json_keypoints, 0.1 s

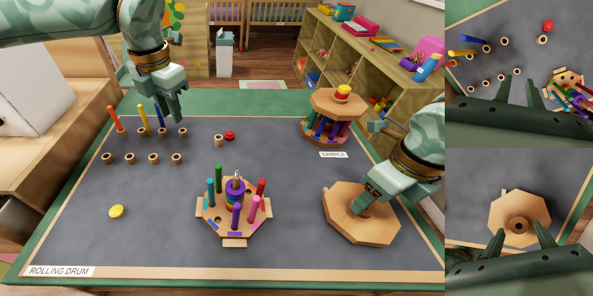R 392 -302 74, 0 1 -100, 41 -91 0, 60. L 563 119 167, 7 -6 -100, -57 -82 1, 30. Base. Head 0 46. Camera 197 0 439, 69 0 -73, 0 -100 0
{"right": {"points": [391.7, -302.6, 193.9, 375.5, -265.2, 74.1, 408.1, -338.7, 73.7]}, "left": {"points": [554.0, 126.0, 286.9, 548.6, 98.4, 167.7, 577.0, 139.0, 167.3]}, "base": [0.0, 0.0, 0.000], "head": [0.000, 0.811]}

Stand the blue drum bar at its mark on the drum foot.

{"right": {"points": [391.7, -302.9, 193.8, 375.5, -265.4, 74.0, 408.1, -339.0, 73.6]}, "left": {"points": [592.6, 152.2, 285.9, 593.2, 123.4, 166.8, 618.7, 165.9, 166.9]}, "base": [-0.1, 0.0, 0.000]}
